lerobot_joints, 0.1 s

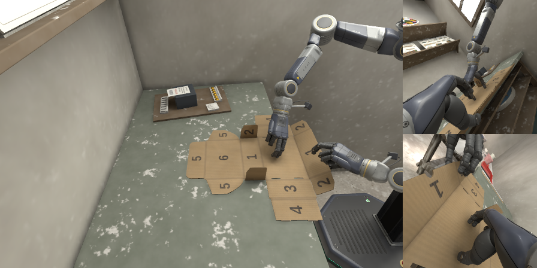R joints 24 93 -121 72 -42 27 108, 566 -40 868, 25 0 -97, 8 100 2, 70, tips 15 5 125, 24 90 126, 6 89 125, -10 40 66, -21 39 60. L joints 91 50 -128 114 -11 1 48, 428 69 909, 51 -48 -71, -52 49 -70, 49, tips 16 -13 124, 23 -76 125, 6 -77 125, -10 -40 66, -21 -39 59. Torso joints 573. Base. Camera 793 697 1575, 7 -77 -64, -100 -2 -9
{"right_j1.pos": 24.4, "right_j2.pos": 92.8, "right_j3.pos": -121.3, "right_j4.pos": 72.4, "right_j5.pos": -42.0, "right_j6.pos": 27.5, "right_j7.pos": 107.8, "right_grip.pos": 73, "right_thumb_x.pos": 15.0, "right_thumb_y.pos": 4.7, "right_thumb_z.pos": 124.5, "right_index_x.pos": 23.5, "right_index_y.pos": 90.0, "right_index_z.pos": 125.6, "right_middle_x.pos": 6.1, "right_middle_y.pos": 89.0, "right_middle_z.pos": 125.0, "right_ring_x.pos": -10.0, "right_ring_y.pos": 40.1, "right_ring_z.pos": 66.0, "right_little_x.pos": -21.3, "right_little_y.pos": 39.0, "right_little_z.pos": 59.7, "left_j1.pos": 90.5, "left_j2.pos": 49.6, "left_j3.pos": -127.6, "left_j4.pos": 114.2, "left_j5.pos": -10.8, "left_j6.pos": 1.1, "left_j7.pos": 48.4, "left_grip.pos": 51, "left_thumb_x.pos": 16.2, "left_thumb_y.pos": -12.7, "left_thumb_z.pos": 124.3, "left_index_x.pos": 23.5, "left_index_y.pos": -76.4, "left_index_z.pos": 125.2, "left_middle_x.pos": 6.0, "left_middle_y.pos": -76.9, "left_middle_z.pos": 124.9, "left_ring_x.pos": -10.1, "left_ring_y.pos": -40.3, "left_ring_z.pos": 66.3, "left_little_x.pos": -21.0, "left_little_y.pos": -39.2, "left_little_z.pos": 59.2, "t1.pos": 572.5, "forward.pos": 0.0, "left.pos": 0.0, "turn_left.pos": 0.0}

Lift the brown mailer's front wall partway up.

{"right_j1.pos": 23.5, "right_j2.pos": 92.4, "right_j3.pos": -122.6, "right_j4.pos": 71.9, "right_j5.pos": -42.6, "right_j6.pos": 27.2, "right_j7.pos": 108.3, "right_grip.pos": 74, "right_thumb_x.pos": 15.6, "right_thumb_y.pos": 4.7, "right_thumb_z.pos": 124.2, "right_index_x.pos": 25.5, "right_index_y.pos": 92.1, "right_index_z.pos": 125.8, "right_middle_x.pos": 6.1, "right_middle_y.pos": 89.0, "right_middle_z.pos": 125.0, "right_ring_x.pos": -10.4, "right_ring_y.pos": 40.2, "right_ring_z.pos": 66.2, "right_little_x.pos": -20.6, "right_little_y.pos": 39.1, "right_little_z.pos": 59.7, "left_j1.pos": 82.0, "left_j2.pos": 53.6, "left_j3.pos": -119.8, "left_j4.pos": 114.2, "left_j5.pos": -7.1, "left_j6.pos": -2.1, "left_j7.pos": 52.1, "left_grip.pos": 38, "left_thumb_x.pos": 14.1, "left_thumb_y.pos": -18.6, "left_thumb_z.pos": 124.3, "left_index_x.pos": 23.6, "left_index_y.pos": -76.9, "left_index_z.pos": 125.2, "left_middle_x.pos": 6.0, "left_middle_y.pos": -77.1, "left_middle_z.pos": 124.9, "left_ring_x.pos": -9.8, "left_ring_y.pos": -40.1, "left_ring_z.pos": 66.2, "left_little_x.pos": -21.3, "left_little_y.pos": -38.7, "left_little_z.pos": 59.8, "t1.pos": 572.0, "forward.pos": 0.0, "left.pos": 0.0, "turn_left.pos": 0.0}
